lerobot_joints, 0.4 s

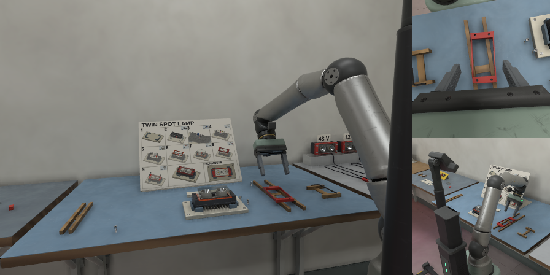R joints -6 23 8 92 6 98 16, 431 114 84, -55 3 -83, 6 100 0, 78. Torso joints 279. Base. Camera -338 483 318, 98 -16 -13, -16 -99 -3
{"j1.pos": -6.0, "j2.pos": 22.9, "j3.pos": 7.6, "j4.pos": 91.8, "j5.pos": 6.4, "j6.pos": 97.6, "j7.pos": 16.4, "grip.pos": 71, "t1.pos": 279.5, "forward.pos": 0.0, "left.pos": 0.0, "turn_left.pos": 0.0}

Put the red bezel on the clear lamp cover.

{"j1.pos": -6.1, "j2.pos": 23.0, "j3.pos": 7.5, "j4.pos": 92.3, "j5.pos": 7.1, "j6.pos": 96.4, "j7.pos": 17.4, "grip.pos": 71, "t1.pos": 279.5, "forward.pos": -0.1, "left.pos": 0.2, "turn_left.pos": 0.0}
